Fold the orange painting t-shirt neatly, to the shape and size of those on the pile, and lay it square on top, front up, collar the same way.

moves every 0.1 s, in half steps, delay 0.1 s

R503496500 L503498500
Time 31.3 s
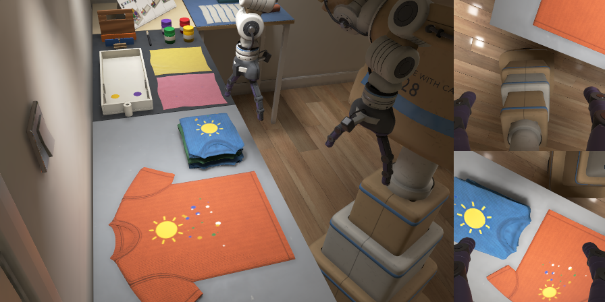C541 R522650478500600500562500422126t500426646i500574647e536552523 L581634402500600500438500578126t500575646i500426647e616555363

hold
R499496501499504501500
R494496503496510501500
R486494505493518501500
R480494508489524503500e511514529
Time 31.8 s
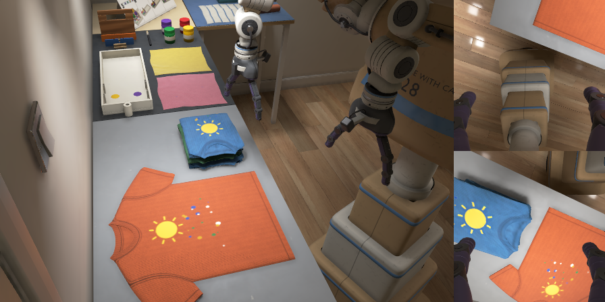C541 R521650478500600498559499419126t500426646i500574647e536553524 L581634402500600500438500578126t500575646i500426647e616555363

R476494509484530501500e515520536
R471496508482534501500e516528543
R470498506479538498500e514538541
R469504505476542495500e516550549
R470510501475546494500e513560543 L504498499
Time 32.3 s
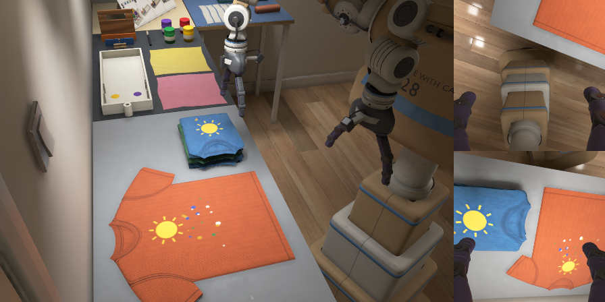C541 R514650480498599485536486408126t500426646i500574647e540559535 L581634402500600500438500578126t500575646i500426647e616555363

R472516491472546491500e510568537
R475520479468544486500e509578533
R480526464467540482500e501592521
R483532444467538479500
R488534423467534476500e485600487
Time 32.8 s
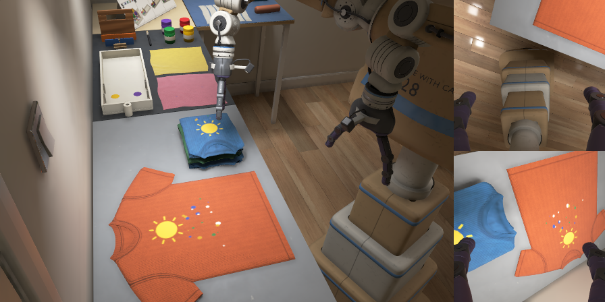C541 R506656474499590457491457410126t500426646i500574647e543578544 L581634402500600500438500578126t500575646i500426647e616555362

R493532402467528474500e478596468
R496522377468518475500e463586444
R507516362472512474500e457578425
R514504349478504477500e452558408
R526496341485496478500e449540391
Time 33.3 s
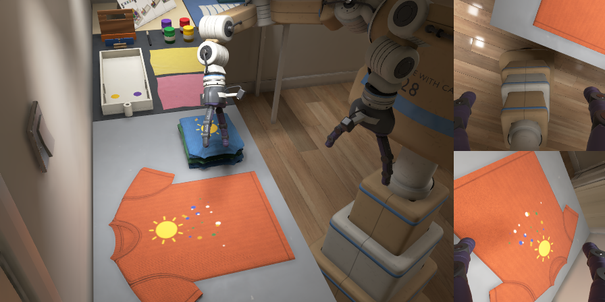C541 R505663444509575434463441428126t500426646i500574647e535602533 L581634402500600500438500578126t500575646i500426647e616555362

R538488343493490484500e450520377
R554488347503482489500e454502364
R565492359513476496500e460476356
R567498382522472506500e470456352
R561500407531470518500e484440352
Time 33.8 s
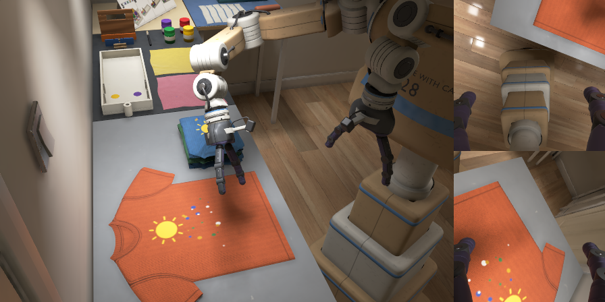C541 R517662405527574438468446422126t500426646i500574647e523605501 L581634401500600500438500578126t500575646i500426647e616555363

R544500436536472526500e501428364
R520496460537476536500e513418377
R494488476537480542500e524414383
R473476487535486546500e533416398
R458462493531490548500e542418413
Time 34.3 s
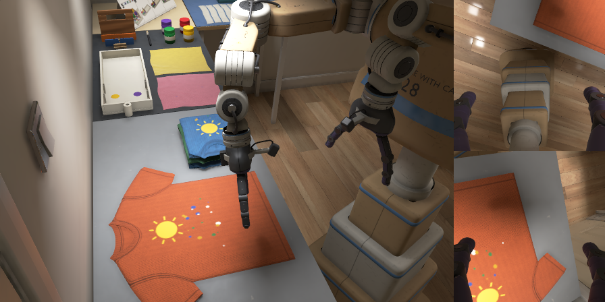C541 R521662393513594470499470405126t500426646i500574647e523587468 L581634402500600500438500578126t500575646i500426647e616554363

R446450498527494549500e546426426
R442440500524496549500e550434433
R446436501520498544500e548446443
R453438503516500537500e544456456
R460442502512502533500e539464466
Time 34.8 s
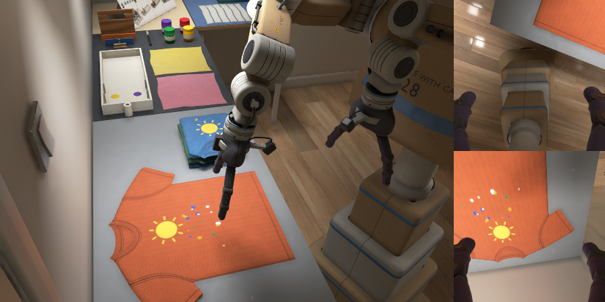C541 R506649393475596491511493401126t500426646i500574647e534568451 L581634402500600500438500578126t500575646i500426647e616554363

R472454502508502526500e530476474
R483468502505502517500
R493480501
hold
hold
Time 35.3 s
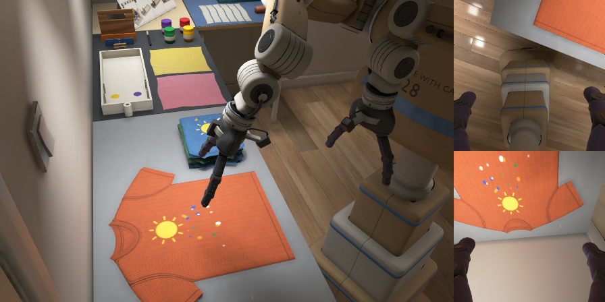C541 R499640393460592496510500400126t500426646i500574647e540561446 L581634401500600500438500578126t500575646i500426647e616555363

hold
hold
hold
R506496503
R507494504
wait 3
B501498501
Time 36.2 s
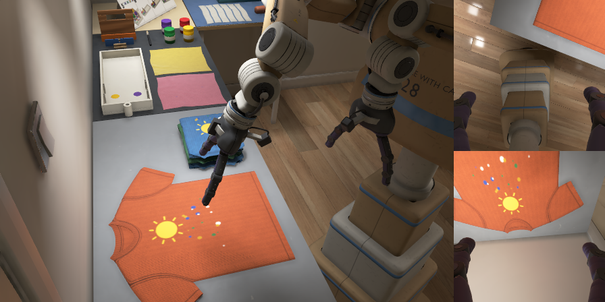C541 R500639393460592496510500400126t500426646i500574647e540561446 L581634402500600500438500578126t500575646i500426647e616555363

B505491506
B511479513
R497500503 B518466521
R494502505500500500500 B524455528
B528449532
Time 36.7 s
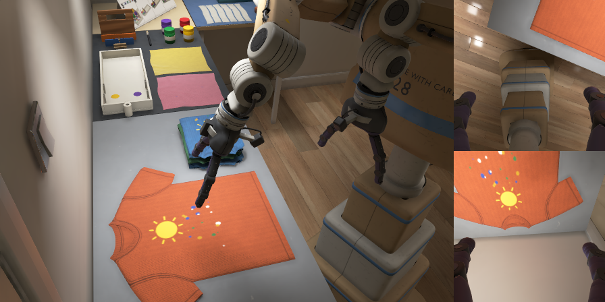C541 R494639391460591495513500401126t500426646i500574647e532561446 L575634402500600500435500576126t500575646i500426647e611555366

B530446534
B529448532
B525454529
B519464523
B512476515
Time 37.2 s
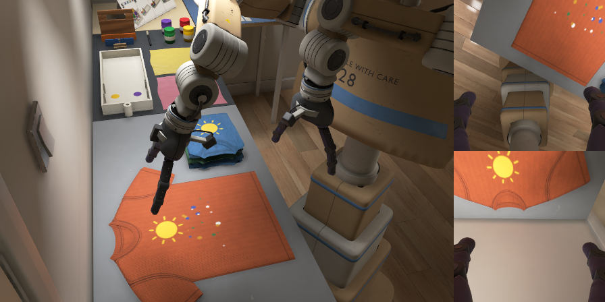C541 R471640386461592490524500403126t500426646i500574647e505561444 L550634406500600500427500568126t500575646i500426647e592555373

hold
hold
hold
hold
R497500503
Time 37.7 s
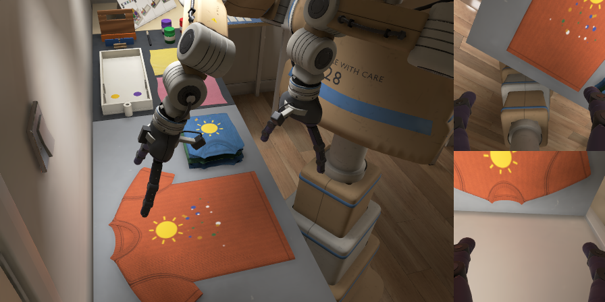C541 R468639384461591489527500404126t500426646i500574647e499561443 L547634407500600500425500566126t500575646i500426647e588554375

hold
hold
hold
R504498502
R504506502e499520496 L503506500e499510499
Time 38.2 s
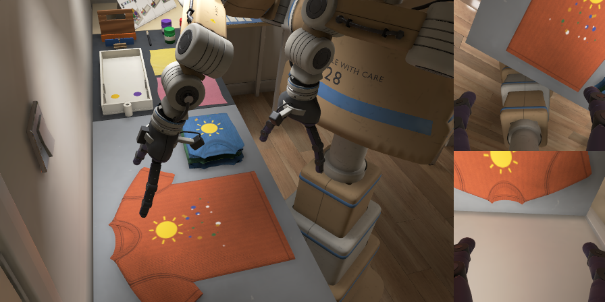C541 R467640384461592489527500404126t500426646i500574647e498561443 L546634407500600500425500566126t500575646i500426647e587555375

R503518503e493542496 L503520500e499524499
R501532501e493558496 L503534500e499538499
R501544501e492568494 L503544500e497548497
R504554502e492572494 L504552502e496554496
R504552502e493568496 L504550502e496554496
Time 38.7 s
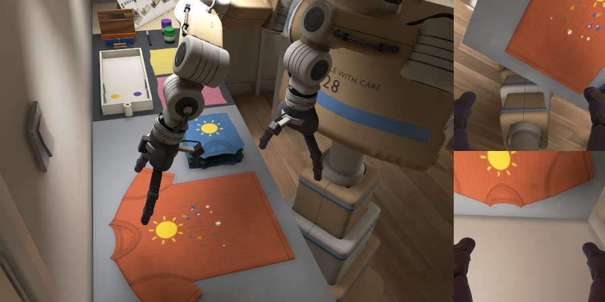C541 R467647384461592489527500404126t500426646i500574647e496571443 L546641407500600500425500566126t500575646i500426647e587561375

R503548503e496562496 L504548502e496552496
R503542503e497556494 L503544500e497548497
R503542503e499554496 L503542500e497548497
R504542502e500552494 L503542500e497548497
R504546502e500550494 L503546500e497550497
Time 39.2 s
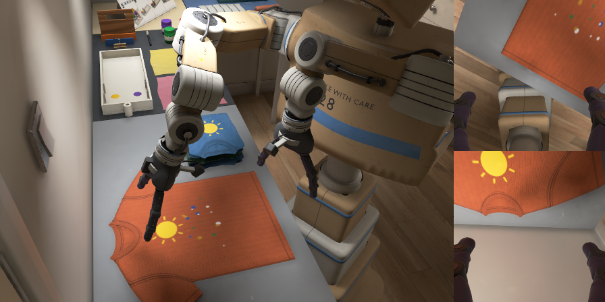C541 R467660385461592489527500404126t500426646i500574647e494586443 L546654407500600500425500566126t500575646i500426647e586574374

R504542502e500546494 L503542500e497548497
R504542502e500548494 L504544502e496550496
R501538501e499544496 L504540502e497548497
R501534501e500540497 L503536500e497544497
R503530503e502538496 L503530500e499540499
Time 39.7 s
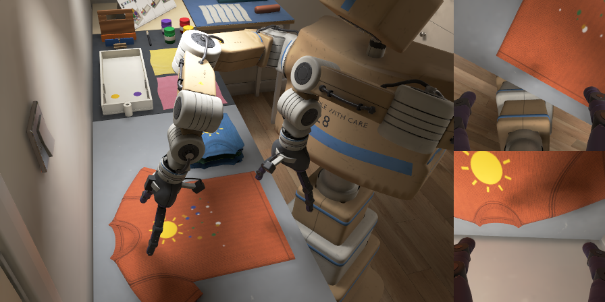C541 R467672384461591489527500404126t500426646i500574647e493598443 L546666407500600500425500566126t500575646i500426647e585587373

R504516502e502526496 L503518500e499528499
hold
hold
hold
hold
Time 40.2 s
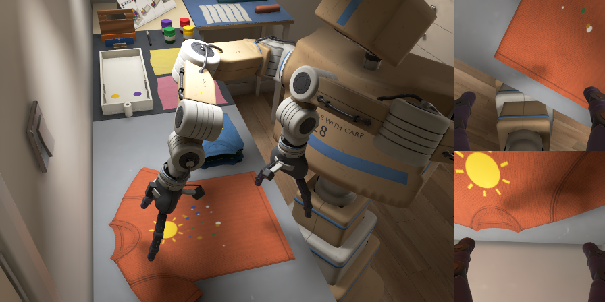C541 R468676384461591489527500404126t500426646i500574647e493603443 L546670407500600500425500566126t500575646i500426647e585592373

hold
R501500501t500509500i500491500 Lt500491500i500510500
R501500501t500512500i500488500 L504502502500502500500t500488500i500512500e504492502
R501502501t500511500i500489500e506498497 L503506500499506501500t500489500i500511500e504490502
R500504500t500508499i500490499e507496496 L503508500499508501500t500492500i500511500e503494500
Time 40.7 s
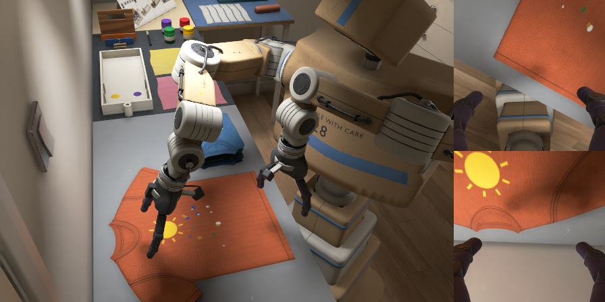C541 R467676384461592489527500404115t500434647i500566647e493603443 L546671407500600500425500567115t500566646i500435647e586592373

R499508499t500506500i500489500e506500495 L503508500500510503500t500494500i500511500e503496497
R497510500t500505500i500489500e506504495 L503512500498512504500t500495500i500511500e503498497
R496512498t500506500i500488500 L503516497498514504500t500494500i500511500e502502496
R496512498t500507500i500489500 L503518497498516504500t500493500i500511500
R496514496t500508500i500489500 L504520499498518504500t500492500i500511500
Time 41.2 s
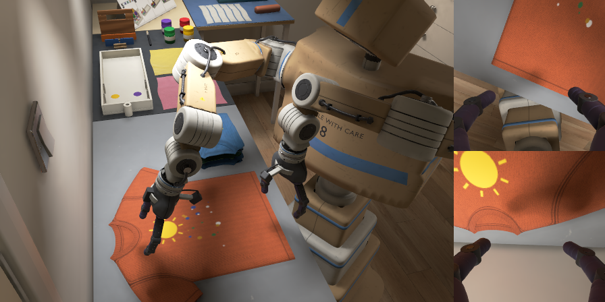C541 R466679384461592489527500404085t500446646i500547647e494603442 L546674406498600499433499574085t500554646i500452647e586590373

R494516497t500508500i500488500 L504522499497518503500t500492500i500511500
R493518498t500508500i500488500 L503522497497518503500t500492500i500512500
R493518498t500508500i500489500 L501522499497518506500t500492500i500511500
R493520498t500508500i500495500 L501524499497520506500t500492500i500505500
R493520498t500511500i500496500 L503526497497520506500t500489500i500504500
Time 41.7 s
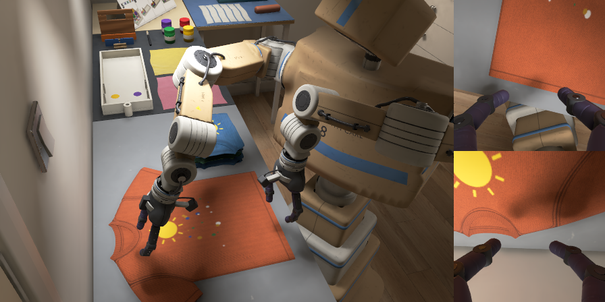C541 R463684383461592489527500404056t500459646i500531647e494606441 L546681406494600497447499585056t500541646i500469647e586593372

R493520496t500512500 L503526497498518504500t500488500
R493520496t500506499i500487497 L504526499498518504500t500494499i500513497
R492520497t500504500i500499500 L504526499498518504500t500496500i500501500
R492520497499498501500 L503526497498516504500t500498500i500499500
R493520498i500505501 L502526496498516504500
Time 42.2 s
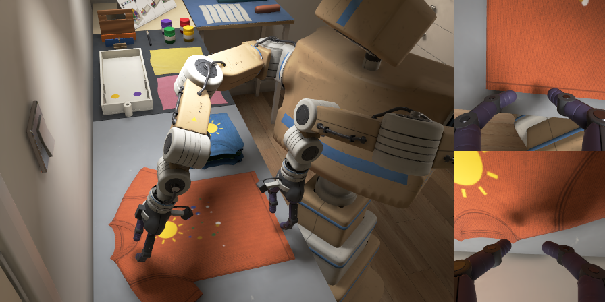C541 R461690381461592489527500404037t500470646i500524646e494610439 L546688405490599496462499592037t500530646i500475646e585596371

R493520498 L501524499498514504500
R494516497 L503522497497512503500
R494516497 L501522499497508503500
R494516497 L503522497499506501500
R496514498 L503518497
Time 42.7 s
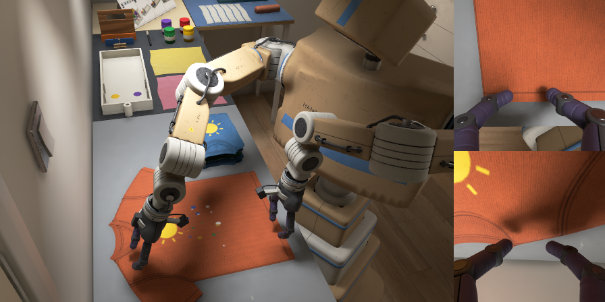C541 R458696380461591489527500404040t500471646i500528647e495615438 L545695404487599496471500596039t500528646i500473647e584600370

R497512500 L503516497501502501500
R497510500 L501514499
R497508500 L503512500
R497506500 L503508500
L503504500
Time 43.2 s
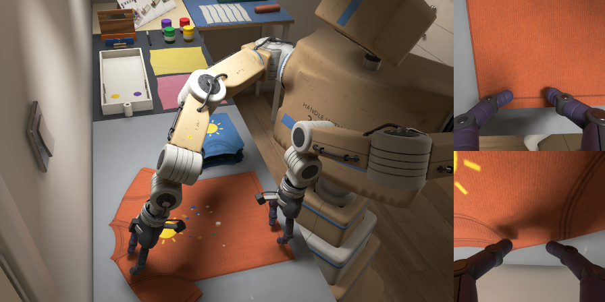C541 R457700379461591489528500404040t500471646i500528647e496618437 L546699404487599497473500596039t500528646i500473647e583603369

R503500503 L503502500
R503498503
R503498503
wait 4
L503496500
hold
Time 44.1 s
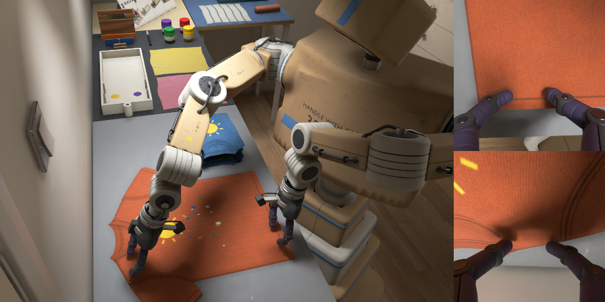C541 R456700379461591489528500404040t500471646i500528647e497619437 L546700404487599497473500596039t500528646i500473647e583604369

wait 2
R503498503 L501500501
R503504503 L501506501
R503510503 L503510500
R503512503 L503510500
R503510503 L503508500
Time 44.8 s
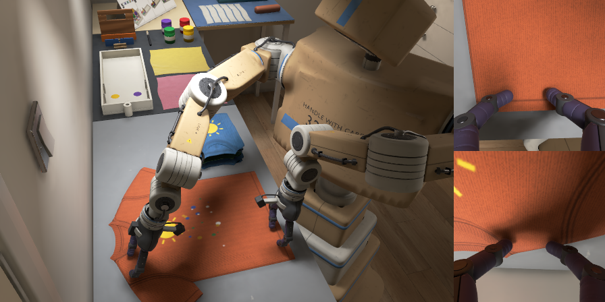C541 R456702379461591489527500404040t500471646i500528647e497620436 L546701404487599496473500596039t500528646i500473647e582605369

R504506504 L503506503
R504506504 L501506501
L501506501
R504502504
Lt500501500
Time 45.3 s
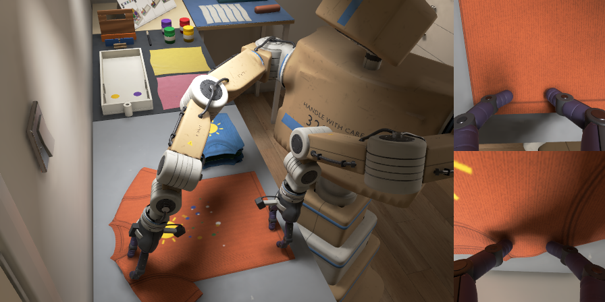C541 R456703379460591489528500404040t500472646i500528646e497621436 L546703404486599496473500596039t500528646i500472646e582606369

hold
L503502500
Li500499501
Lt500501500
hold
Ri500501501
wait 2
Rt500504499i500495499 Lt500497499i500505499
Rt500511497i500485496 Lt500488497i500518495
Rt500517495i500476492 Lt500480493i500529489
Ri500481494 Lt500481494i500527490
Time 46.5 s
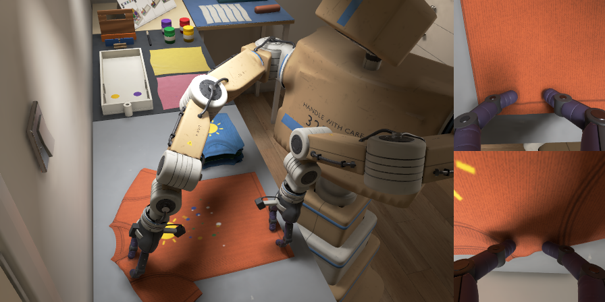C541 R456704379461591489528500404024t500479644i500519644e497621436 L546704404487599496473500596022t500521644i500483644e582606369

Rt500506500i500493499 L503500500t500491498i500511497
R503498503t500500502i500501503 L503500500t500497501i500501502
R503500503t500499502i500503503 L503502500t500499502i500498503
Rt500499502i500503502 Lt500500502i500497503
Ri500503502 L503504500t500501502i500497503
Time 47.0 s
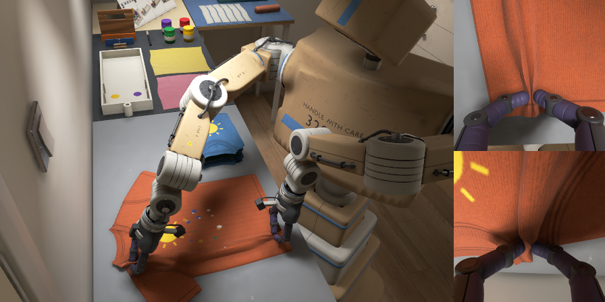C541 R456704379461591489527500404006t500487643i500510644e497621436 L546704404486599497473499596004t500512643i500492642e582607369

Rt500498502i500503502 L503504500t500502502i500497502
R501504501t500497502i500503502 Lt500503502i500497502
Rt500493502i500507502 Lt500507502i500492502
R501504504t500490502i500511502 L503502500t500511502i500488502
R501502504t500489502i500512502 Lt500512502i500487502
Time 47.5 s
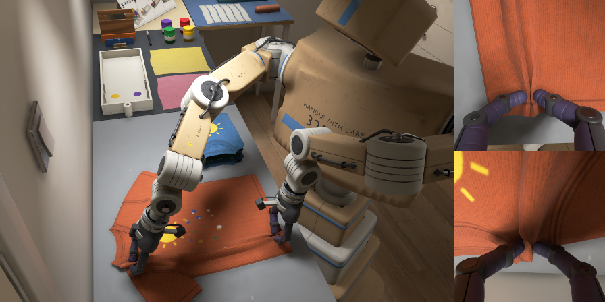C541 R456704379461591489528500404011t500486644i500513645e498622436 L546704404486599497472499596009t500513644i500488644e582607369

Rt500489502i500512502 Lt500511502i500488502
Rt500491501i500510501 Lt500510502i500489502
Rt500492501i500509501 Lt500508502i500490502
Rt500494501 Lt500507502
Rt500503500i500494499 L503502500t500499500i500504500
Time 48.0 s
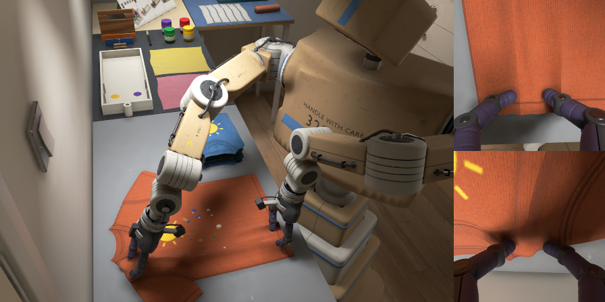C541 R456703379461591489528500404032t500475645i500524646e497621436 L546703404486599497472499596030t500524645i500477646e582607369

R503502506t500516495i500477492 Lt500486496i500522493
Rt500526490i500462483 Lt500475490i500536483
R503500503t500526488i500464480 Lt500474488i500536480
Rt500516494i500479490 Lt500483493i500522489
R503498503t500510497i500487495 L503500500t500489497i500514495
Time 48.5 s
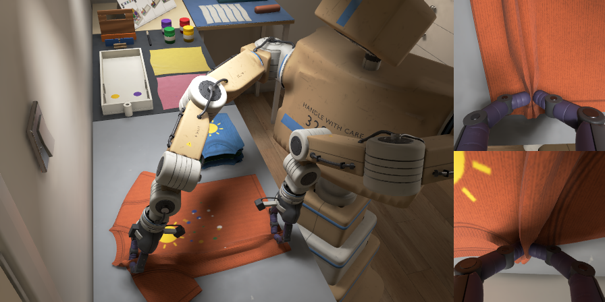C541 R456704379461591489527500404000t500489641i500505640e497622436 L546704404487599497473500596001t500512642i500494640e582607369

R503500503t500505499i500494499 L501502501t500495500i500507499
Rt500503500i500497500 L503504500t500497500i500504500
R503502503t500501501i500500501 L503504500t500499501i500502501
R503504503t500499501i500502502 Lt500500501i500500501
Rt500499501i500502502 L503504500t500501501i500499501
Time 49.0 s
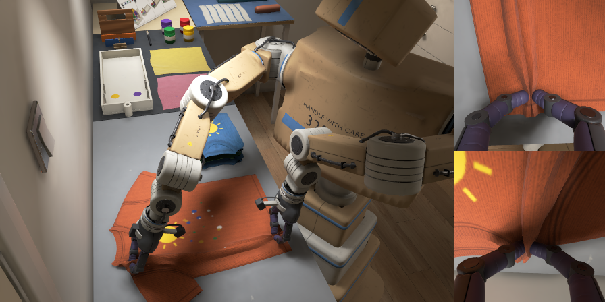C541 R456704379461591489527500404002t500489643i500507643e497622436 L546704404486599497473499596003t500511643i500492644e582607369

R503504503t500498502i500503502 L503502500t500502501i500499501
Li500498501
R503502503t500496502i500505502 Lt500504502i500496502
Rt500493502i500508502 Lt500506502i500492502
Rt500493502i500508502 Lt500507502i500492502
Rt500493502i500508502 Lt500507502i500492502
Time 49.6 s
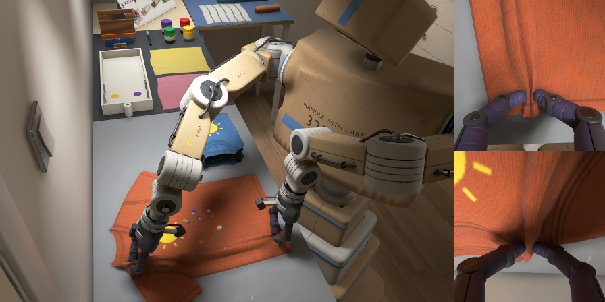C541 R456704379461591489528500404009t500487644i500512645e497622436 L546704404486599497473499596009t500513644i500488645e582607369

Rt500493502i500508502 Lt500507502i500492502
R501502504t500499501i500499500 Lt500501501i500501500
Rt500506499i500490497 Lt500493498i500512496
Rt500513495i500480492 L503502500t500485495i500523490
Rt500515493i500477489 Lt500482491i500528485
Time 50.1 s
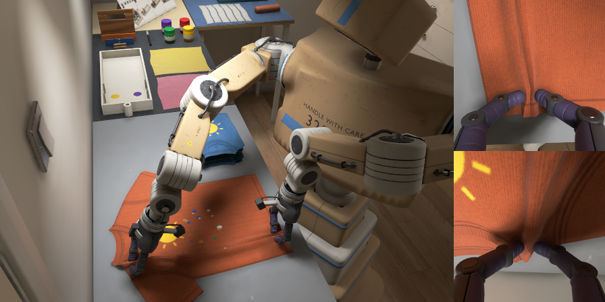C541 R456703379461591489528500404011t500486645i500513645e497621436 L546704404486599497473499596010t500514644i500487645e582607369

Rt500513494i500480490 Lt500481491i500527485
Rt500511496i500484493 L503502500t500484492i500523487
Rt500509496i500487494 Lt500486494i500520490
R503502503t500508497i500489495 Lt500488495i500517492
Rt500506498i500492497 Lt500490496i500515493
Rt500504499i500495498 L503504500t500492497i500513495
Rt500509496i500487494 Lt500485493i500522488
Rt500514494i500480490 L503502500t500483491i500526485
R503504503t500522488i500470481 Lt500477488i500532479
Rt500524486i500467478 Lt500476486i500533477
R503502503t500525486i500467477 Li500534477
Lt500476486
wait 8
R503494503 L501494501
R503484506 L503484503
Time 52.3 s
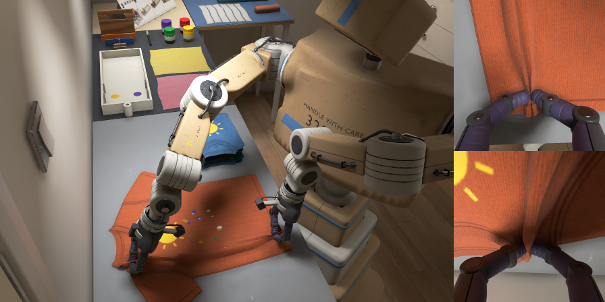C541 R456704379461591489527500404000t500490644i500507643e497622436 L546704404486599497473499596000t500510644i500493643e582607369

R501474507i500466477 L501474504503502500500
R500468508t500525485 L503470506504502502500
R501466510 L501468507506502503500
R500466511 L503466509507500502500
R498466513 L501464510507500502500
